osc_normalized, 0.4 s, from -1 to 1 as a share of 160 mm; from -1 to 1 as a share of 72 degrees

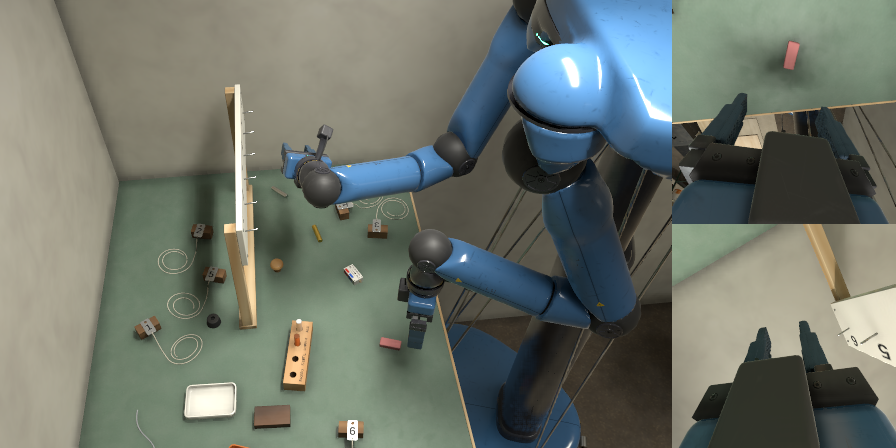R 537 -108 1088, 45 -81 -38, 89 35 30, 40. L 212 206 977, 0 0 -100, 0 -100 0, 94. Base. Camera 223 938 2093, 14 -64 -76, -98 -21 0

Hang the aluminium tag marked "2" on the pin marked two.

[0.054, 0.069, 0.113, -0.230, 0.108, 0.067, 0.14, 0.000, 0.000, 0.000, 0.000, 0.000, 0.000, -1.00, 0.000, 0.000, 0.000]
